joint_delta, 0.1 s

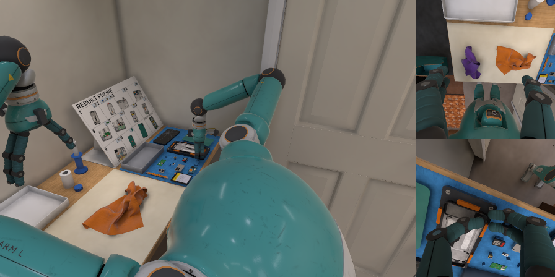R joints 97 125 -98 119 99 -62 -103, 320 -514 14, 1 -1 -100, -43 90 -1, 6, tips 0 -11 127, 12 12 131, -12 12 130. L joints 131 44 -60 81 -71 115 -17, 480 46 313, 0 0 -100, 0 -100 0, 126, tips 0 75 145, 12 -74 147, -12 -74 147. Torso joints 401. Base. Camera -37 379 664, 29 -81 -50, -94 -34 2

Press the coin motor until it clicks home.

R499498499498507498497508t500493508i500501500m500501500 L502498500497499501499500 B500500500
